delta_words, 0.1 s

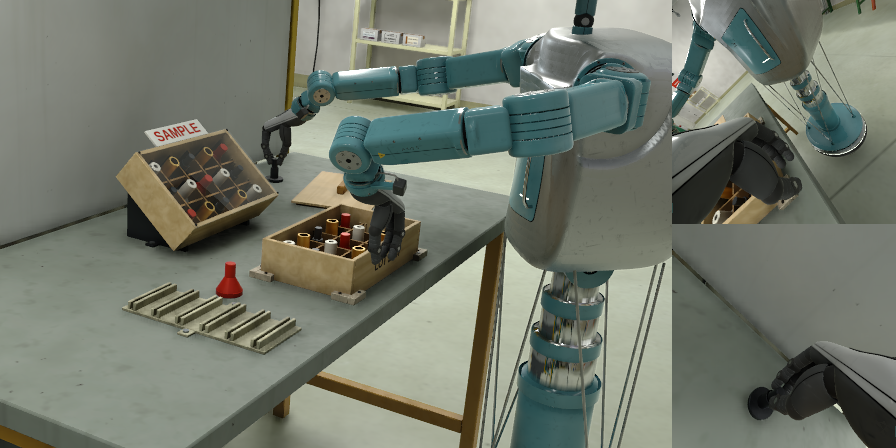R -107 572 2299, -1 100 0, -88 -1 47, 7, tips 15 36 125, 24 57 126, 6 58 125. L 119 517 1481, 0 100 -5, -50 -4 -87, 24, tips 15 -27 124, 24 -66 125, 6 -66 125. Base. Camera 628, 2 30 95, 100 -8 0

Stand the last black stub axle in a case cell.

R up 8 near 1 close 7t502512496i499493498m500495498 L right 0 open 1t500499500i500501500m500500500 B500500500
